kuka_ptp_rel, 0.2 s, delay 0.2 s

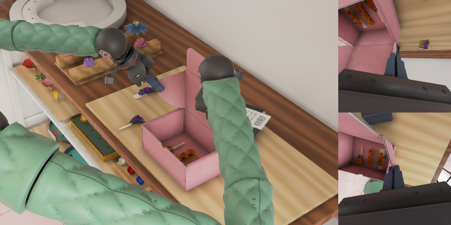R joints 53 54 -57 117 -116 89 34, 722 -263 1017, 21 7 -97, 34 -94 0, 2. L joints 52 37 -66 117 39 -70 38, 748 9 996, 52 -37 -77, 58 82 0, 3. Torso joints 790. Base. Camera -134 -1007 1945, 53 58 -61, 74 -67 0

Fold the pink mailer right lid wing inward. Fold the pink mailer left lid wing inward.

R: PTP_REL {A1 -0.33, A2 -1.70, A3 -0.04, A4 0.89, A5 -3.25, A6 2.67, A7 10.00}
R: GRIP(4.3)
L: PTP_REL {A1 -0.65, A2 -3.25, A3 -0.87, A4 -0.05, A5 -6.59, A6 -6.70, A7 8.61}
L: GRIP(4.1)
SET_torso({t1 -1.3})
